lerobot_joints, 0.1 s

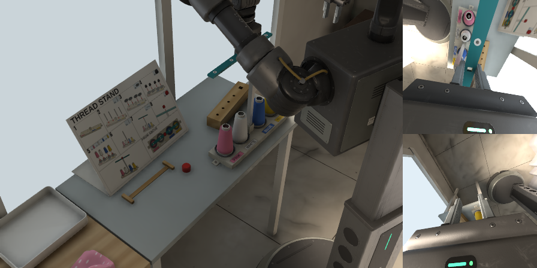R joints 120 37 -127 96 -70 21 -135, 549 -341 326, 0 0 -100, -99 -17 0, 38. L joints 121 18 -111 112 -68 23 113, 471 125 367, 0 0 -100, 94 34 0, 23. Torso joints 804. Camera -676 965 1309, 63 -38 -68, -51 -86 0
{"right_j1.pos": 119.8, "right_j2.pos": 37.3, "right_j3.pos": -126.7, "right_j4.pos": 96.2, "right_j5.pos": -70.0, "right_j6.pos": 21.1, "right_j7.pos": -134.8, "right_grip.pos": 35, "left_j1.pos": 121.3, "left_j2.pos": 17.6, "left_j3.pos": -111.0, "left_j4.pos": 112.4, "left_j5.pos": -68.5, "left_j6.pos": 23.3, "left_j7.pos": 113.5, "left_grip.pos": 21, "t1.pos": 803.7}

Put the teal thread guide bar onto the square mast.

{"right_j1.pos": 119.7, "right_j2.pos": 37.2, "right_j3.pos": -126.7, "right_j4.pos": 96.2, "right_j5.pos": -69.9, "right_j6.pos": 21.1, "right_j7.pos": -134.7, "right_grip.pos": 35, "left_j1.pos": 122.4, "left_j2.pos": 13.7, "left_j3.pos": -109.4, "left_j4.pos": 108.6, "left_j5.pos": -68.8, "left_j6.pos": 26.1, "left_j7.pos": 114.2, "left_grip.pos": 12, "t1.pos": 804.4}
